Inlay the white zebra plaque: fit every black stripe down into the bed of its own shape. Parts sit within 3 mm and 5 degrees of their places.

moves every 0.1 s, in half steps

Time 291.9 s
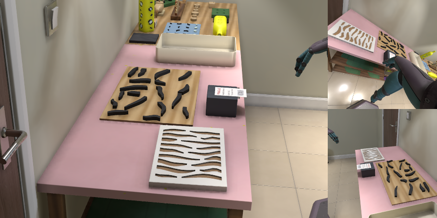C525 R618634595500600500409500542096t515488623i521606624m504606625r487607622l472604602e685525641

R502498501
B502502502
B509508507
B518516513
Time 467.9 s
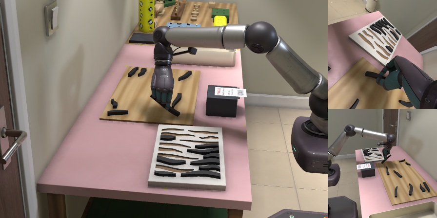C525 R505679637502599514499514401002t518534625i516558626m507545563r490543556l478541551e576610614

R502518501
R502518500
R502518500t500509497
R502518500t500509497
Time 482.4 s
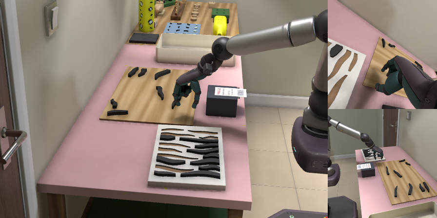C525 R520676637500600499405500532024t515519625i515575625m507544574r490540566l479539559e617592588

R471496656500516500500t500501500i500499500e409510556
R472498658502516500500t500506499i500495499m500500499r500500499
R472498658500516502500t500503500i500497500m499500500r500499500
R472500658500518502500t500504499i500496499r500500499
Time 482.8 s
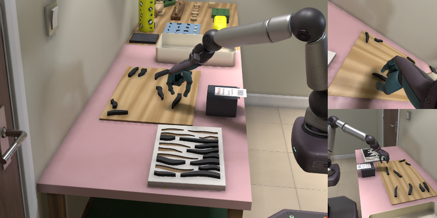C525 R515676660501600500408501540018t515524624i515571625m506544573r490540566l479539559e603594597

R474500657500518502500t500501500i500498500m500500501r500500501e407532571
R474502657500518500500t500503500i500497500m501500500r500501500e405540574
R471504656500518500500t500500501i500499501m500500501e409546579
R471506656500518502500t500503500i500498500m499500500e412552586
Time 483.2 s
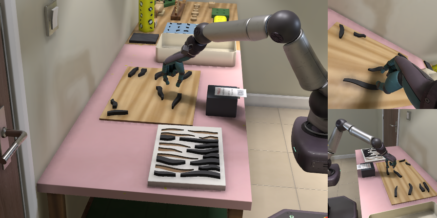C525 R510676684501600500413501549015t515526624i515569625m507544574r490541566l479539559e589600608

R471506656500516502500t500499500i500500501e418556593
R473506655500516502500i499500500
R473508655500516502500i499500500
R473512655500518502500m501500500
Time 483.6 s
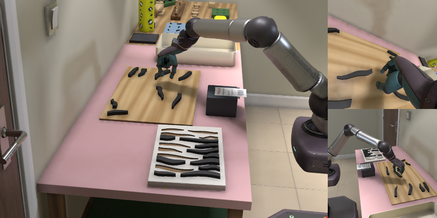C525 R505677708500600500417500556016t515525624i515569626m506543574r490541566l479539559e576608622

R473514653500518500500
R473516645500516500500e455584617
R477518630500514500500
R482522601500510502500
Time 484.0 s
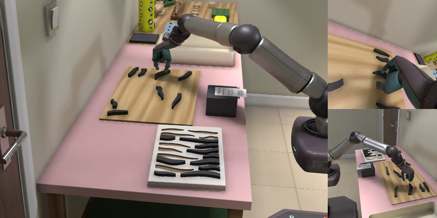C525 R500679731501600499422501563016t515525624i515569626m507543574r490541566l479539559e568620641

R490524573502508501500
R494518543
hold
hold
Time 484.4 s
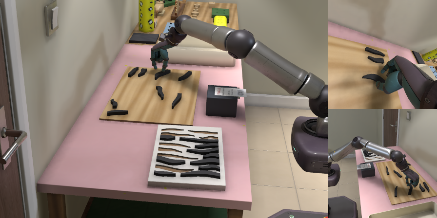C525 R498682740500600500425500566016t515525624i515569626m507543574r490541566l479539559e567626649

hold
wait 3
R501498498
R501498496
hold
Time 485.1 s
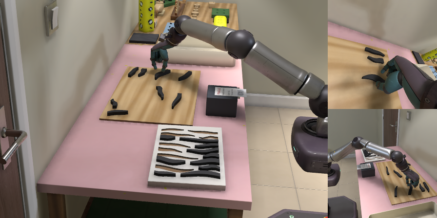C525 R498683740500600500425500566016t515525624i515569626m507543574r490541566l479539559e567626649

hold
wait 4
R502506500
R504514499
R504520499
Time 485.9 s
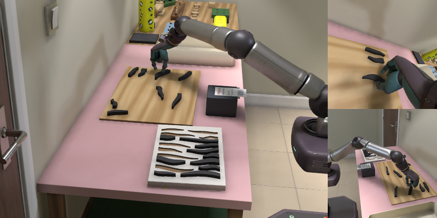C525 R498683740500600500425500566016t515525624i515569626m507543574r490541566l479539559e567626649

R503522497
R501518498
R502512500t500505500i501494500
R502508500
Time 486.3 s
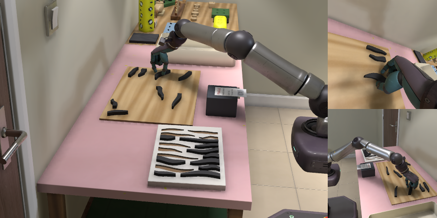C525 R498686740500600500425500566014t515526624i515567626m507543574r490541566l479539559e566627648

Rt500505500i501494500
Rt500504500i500494500
Rt500504500i500496500
Rt500502499i500496499
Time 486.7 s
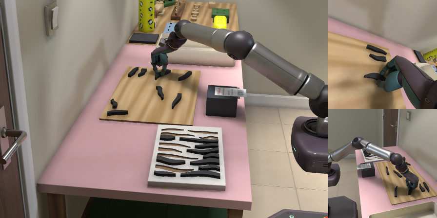C525 R498687740500600500425500566008t515530625i515562626m507543574r490541566l479539559e566627648

R502500500t500507498i501493497m500500498r500500498l500500498
Rt501509497i502491497m500500497r500500497
Rt501510497m500500497r500500497l501500497
R502496500i501491498m500500497r500500497
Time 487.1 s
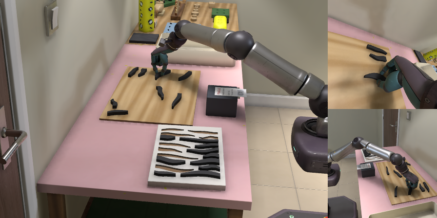C525 R498687740500600500425500566006t515531624i516561625m507544571r490541563l479539557e566627648

R502482500m500500497r500500497l501501498
R500466494500498500500m500500497r500500497l500500498
R502456468500490500500
R505454437500482500500t501508498m500500497r500500497l500500498e514456457
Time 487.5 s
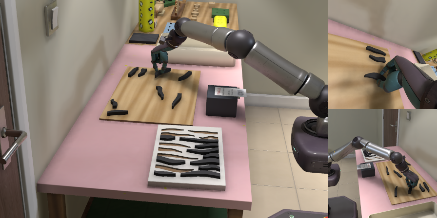C525 R498684739500600500424500565006t515531624i515561626m507544568r490540560l479540554e567626648

R506462402500472500500e520440433
R507470374500464500500i502490497m500500497r500501497l500501498e529430420
R508478360500458500500e537428416
R508484352498456500500m500501498l500501499e543430419
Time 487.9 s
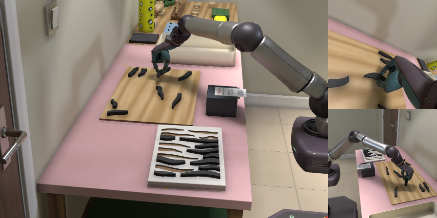C525 R499679722500600500414500551006t515531624i516561626m507544565r490541557l479541552e571615637

R507488350498456500500t500508498m500501498r499501499l500501499
R509490349498456500500
R509492349500456500500
R509492349500456500500e557448440
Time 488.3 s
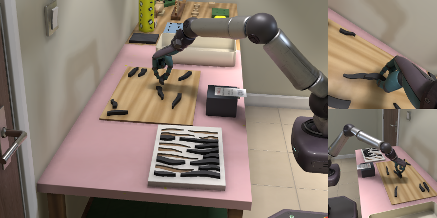C525 R501677699499600500405499530007t515531624i516561626m507545563r490542556l478542551e580605625

R509494347500456498500
R507494350500456498500
R507494350500456498500
R509494349500456500500e554466462
